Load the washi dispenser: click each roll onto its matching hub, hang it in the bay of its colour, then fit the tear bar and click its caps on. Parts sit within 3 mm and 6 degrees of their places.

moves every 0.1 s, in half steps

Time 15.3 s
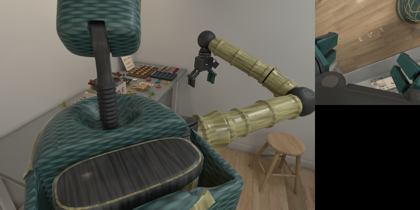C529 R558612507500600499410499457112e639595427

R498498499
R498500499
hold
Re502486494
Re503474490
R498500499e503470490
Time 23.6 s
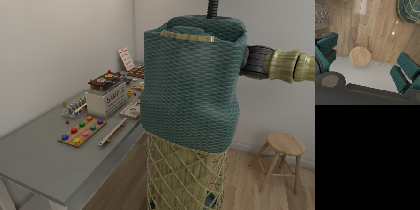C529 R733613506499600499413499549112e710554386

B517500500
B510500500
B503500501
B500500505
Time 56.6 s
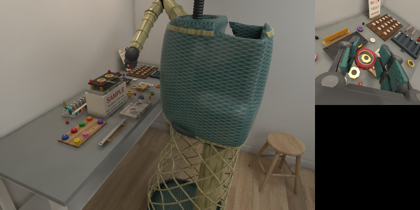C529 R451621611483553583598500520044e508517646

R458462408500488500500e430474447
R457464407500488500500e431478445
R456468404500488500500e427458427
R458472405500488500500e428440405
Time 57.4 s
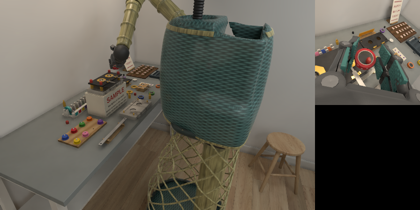C529 R433608569469553579593500537044e478497611

R456492404500488500500e450470402
R456498404500486500500e452466389
R457500399500486500500e455486405
R457506399499488502500e452510423
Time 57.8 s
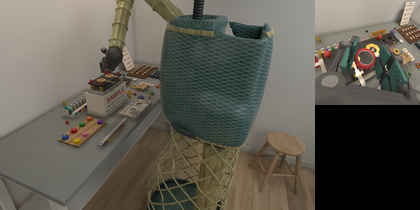C529 R423607548462553576589499545044e467493589

R457514407499488502500e451520427
R456522408500486500500e451524427
R458528405500484500500e453530426
R459536406500484500500e454536427
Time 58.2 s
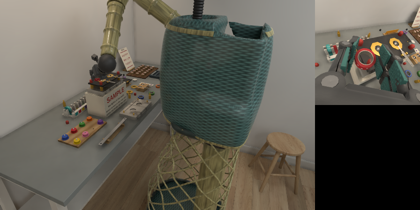C529 R413612527455553572584499554044e456498572

R460544412499486502500e456542428
R460554419499486502500e458548432
R461560422500484500500e456562445
R465566425500484500500e454576454
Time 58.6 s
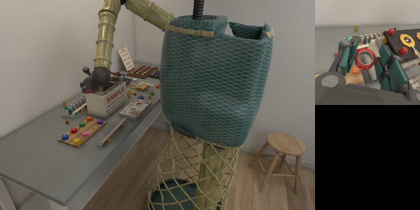C529 R405623508447553567578499562044e446509557

R465572430499486502500e459572451
R465578432499486502500e466566441
R468578432500486500500e471564442
R470576436500486500500e468588469
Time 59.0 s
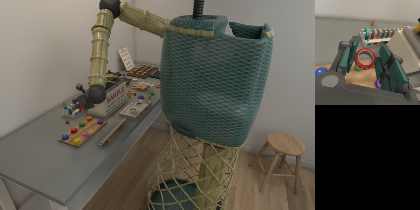C529 R397640493441552561572499570044e438525544

R471574442497486500500e470596483
R474566454497488500500e476592495
R478552462500490500500e482582504
R486538472500492500500e490554497
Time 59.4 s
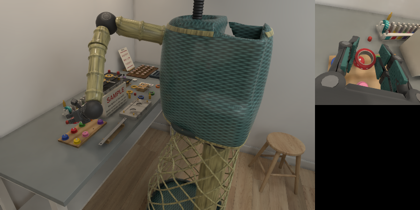C529 R392654481436553556566499575044e433545541

R491526481499494502500e495528494
R496514492
R498506499
hold
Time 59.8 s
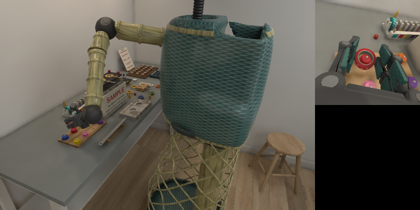C529 R390657478435553554564500577044e432549540

hold
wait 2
R502500501
R503500502
hold
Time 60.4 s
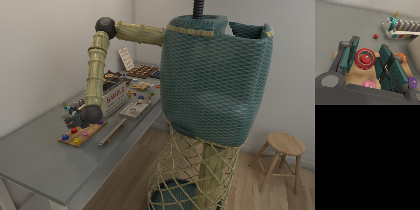C529 R390657479435553554564500577044e432548540

hold
R491514513e497526525
R481528526e495548541
R479536532e496548536
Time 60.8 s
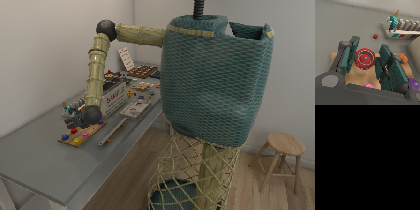C529 R389660481435553554564500577044e431554545

R484536525e497530520
R493534512e498522506
R499530502e498520499
R500528500
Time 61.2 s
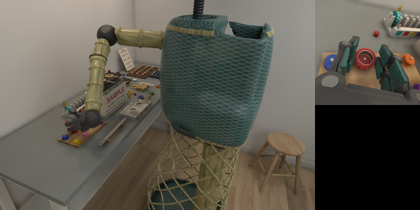C529 R387668485435553554564500577044e431560547

R499526502
R496524502
R495526504
R494528505
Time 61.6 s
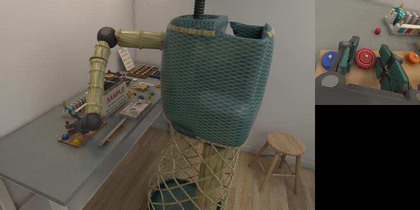C529 R386671485434552555564501577045e431562545

Re500516507
hold
hold
R498510503
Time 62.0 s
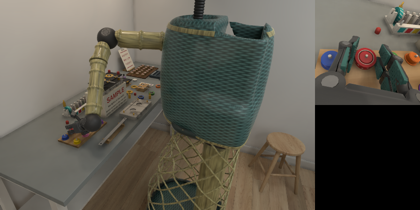C529 R386671485434552555564500577044e431563545

R500500500
R500492500
R500482500e501490508
R499464504e502478514
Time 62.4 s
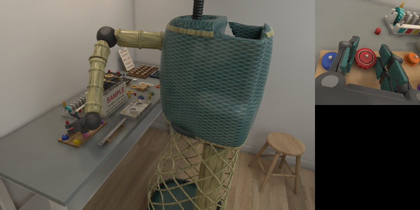C529 R386670485435553554564500577044e431561546

R497450510e504464522
R491438519e506452532
R491434526498504496500e509450541
R488438531494510491500e511458550
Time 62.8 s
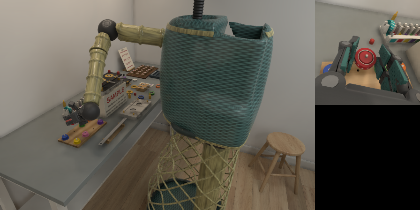C529 R385657489436554554565500576044e432551553

R484450533489514487500e512470555
R484468533485516484500e510490557
R484478533483518483500
R485490534480522483500
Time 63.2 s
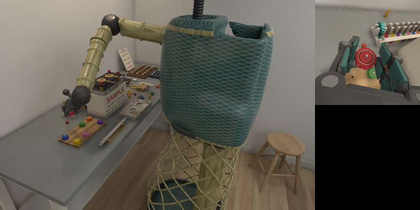C529 R381649496449567555573500568044e435547565

R485498534479524482500
R485502531476522482500e510528557
R485500531475522484500e514528562
R488500533475524484500e515530561
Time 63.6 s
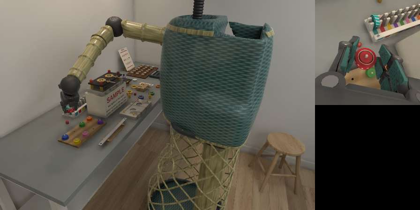C529 R378649503469582549584500554044e438552578

R489502532475524484500
R488502533473522486500
R488504533474522488500
R488502533473524490500e520534554
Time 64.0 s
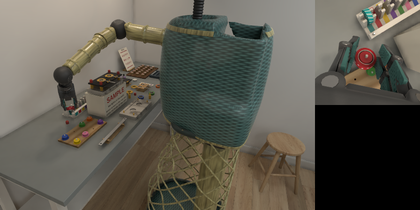C529 R376649510486593535592500538044e441558590

R489502532473524490500e523538556
R489502532471522492500e528534560
R492502531470522493500e529532558
R492504531469524495500e531536560
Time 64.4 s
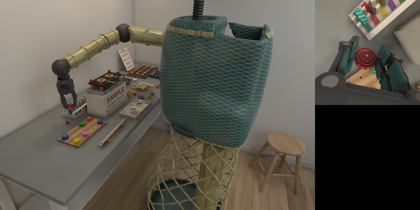C529 R374650517497599516598500521044e447566602

R491504533471524496500e533540556
R492506531471522496500
R492506531470522498500
R493504530470524500500
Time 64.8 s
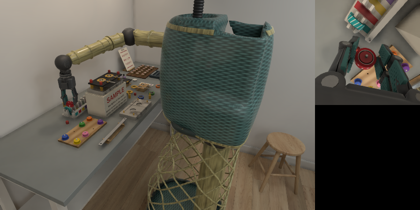C529 R372651524500600493600500503044e455574614

R493502530470524500500e543542553
R493504530469522502500e546546553
R493506530470522503500e548548550
R492506531472522504500e551540549
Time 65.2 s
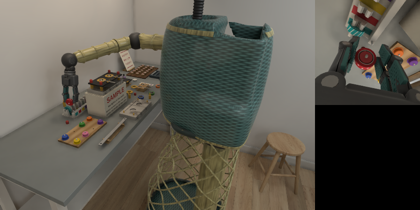C529 R370652531496596471599500485044e464583625

R492510531471522506500e550540547
R490516537475520507500e548544540
R487518542481516506500
R486522539485512504500
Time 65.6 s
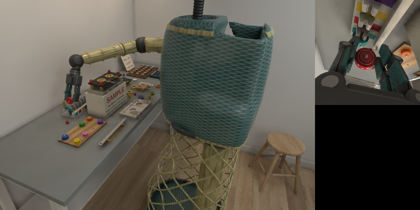C529 R368655539486589456596500471044e474592634

R488520531488508503500
R491516526493506502500
R494514518
R496508509
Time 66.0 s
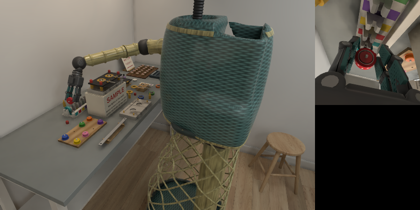C529 R366659545483586451594500466044e478596636

hold
hold
hold
hold
R500500500
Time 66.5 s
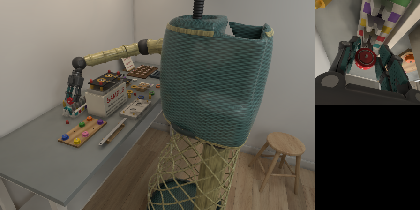C529 R365659545483586451594500466044e478596636

R500506500
R501516498e504516498
R500522497499502502500
R498524499
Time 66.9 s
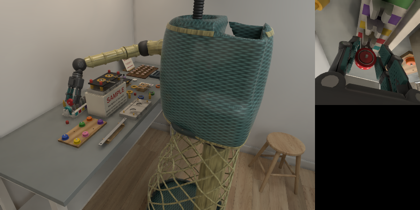C529 R365662545482586451594500466044e478598635

R500528500500500500500
R501532498
R501532498
R500526500e501518496
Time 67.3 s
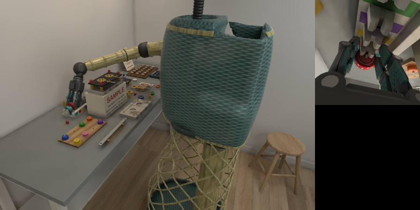C529 R365669545482586451594500466044e478600635

R500516500
hold
R498500499
hold
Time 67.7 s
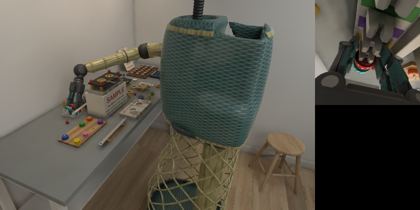C529 R365671545482586451594500466044e478602634

hold
hold
R500500500500500500510
hold
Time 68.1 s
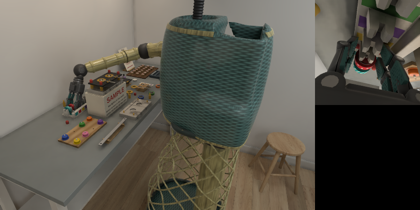C529 R365671545482585451594500466055e478602634

hold
R501500498
R501498498
R500490500
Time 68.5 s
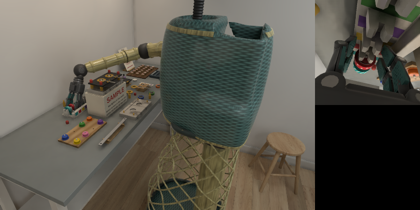C529 R365671545482585451594500466054e478602634

R500480500
R500466500
R503454502501500498508e500476507
R510442517506504499500e507464518
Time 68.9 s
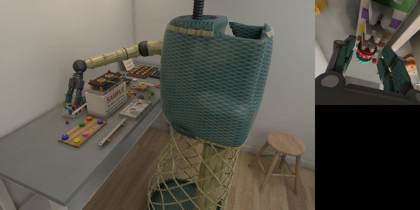C529 R366663546483586452594500466062e478598635

R519438539511508495500e517452527
R530446564515510493500e527448534
R536458580518510493500e535450538
R540468591519512491500e539452538
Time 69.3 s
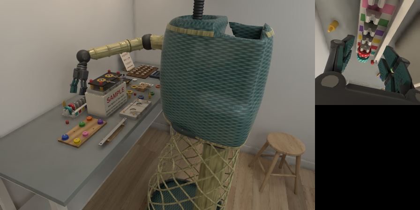C529 R372652561483592464591501458062e484588643

R544474596520514490500e546456539
R549478600521514488500e546458536
R549480600521512488500e545460533
R551486599519512487500e545464530
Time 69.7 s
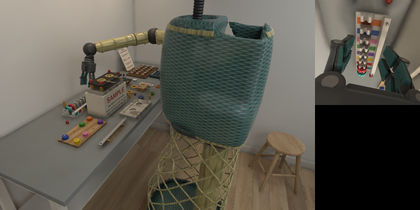C529 R383647583487597480586501449062e495578651

R554486599519514487500e546466529
R557488598521516485500e547468527
R562492595521514485500e548472525
R567492588519514484500e551474525
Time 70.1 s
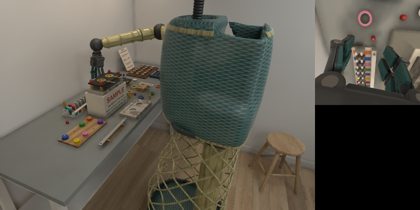C529 R396645604495600494580500440062e506572657

R575498584519516484500e550476524
R581498579520516483500e555480523
R587500571520516483500e554488522
R593502563519516481500
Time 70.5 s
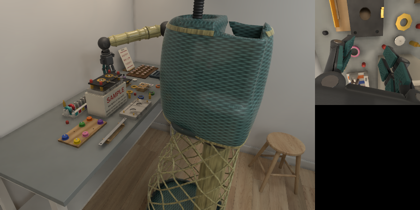C529 R414644620507599508572501431062e518568662

R596504558517516480500
R600506553517516480500e557496517
R603506548517518480500
R606508545517518480500
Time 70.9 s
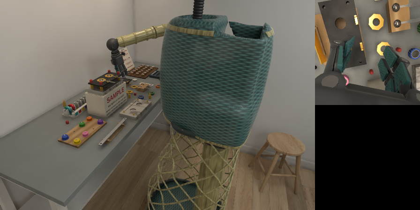C529 R436645632522596518563500422062e532566666

R604506544515518479500e558498512
R605508542514518478500e559504511
R607508541514518478500e554490507
R607510541515516476500e548466505
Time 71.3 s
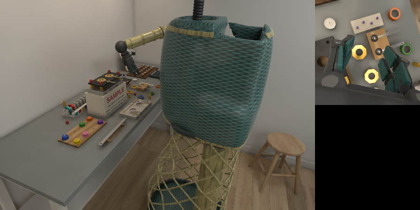C529 R460647641539589524552500415062e545564668

R605508539512516477500e539450501
R603508538512518477500e533444499
R605510537510518475500e531448498
R605512539510518475500e528450496
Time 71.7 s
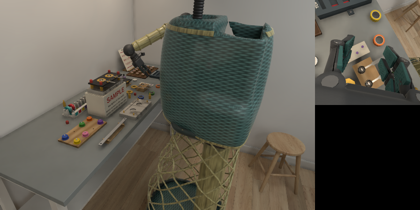C529 R483649649556579525541500409062e554554668

R604514541510518475500e522452494
R604516541509518474500e513450492
R601520539508518476500e506450492
R595526537508516476500e485448489
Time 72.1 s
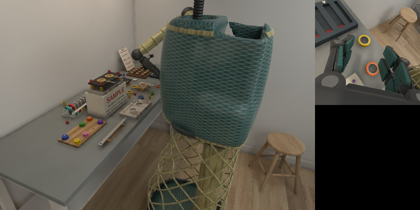C529 R505653658572566521528500404062e558543667

R588528535505516476500e463446486
R572528530505514479500e461460489
R557524524505510484500e478488496
R540518517503506490500
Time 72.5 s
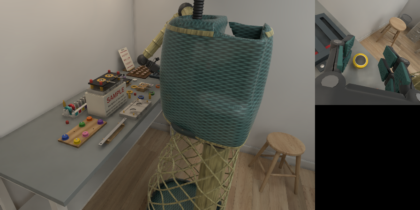C529 R520659664582555516520500402062e553536665

R527512510502504494500
R512506504
hold
R498498499501500498500
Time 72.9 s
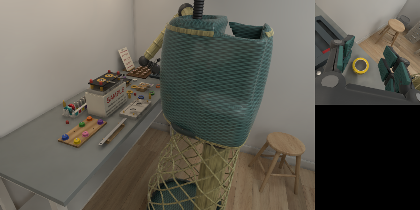C529 R522660665583553516518500402062e553537665

hold
R500502500
R502516501
R502530501
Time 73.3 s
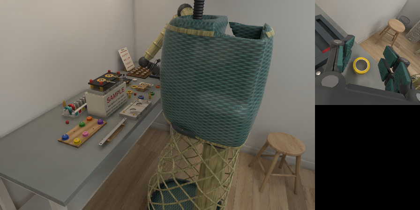C529 R523663666583553516518500402062e551538665

R502542501e478526504
R500550500e479530505
R500542500
R500528500
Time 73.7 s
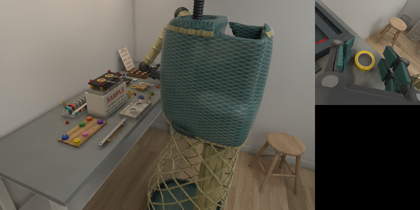C529 R523672666584553516518500402062e546544666

R500512497
R500502497
hold
R500498500500500500469
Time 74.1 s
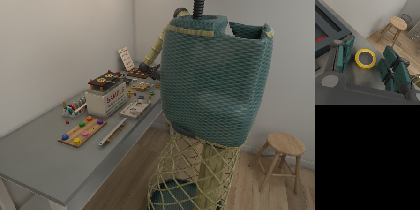C529 R523673666583553516518500402062e544544666

hold
hold
hold
hold
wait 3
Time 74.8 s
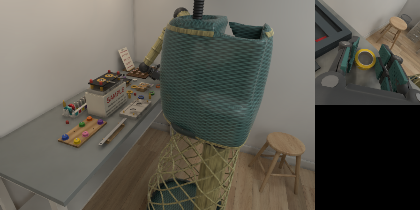C529 R523673666584553516518500402044e544544666

R500498497
hold
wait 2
R500490497
R500480497
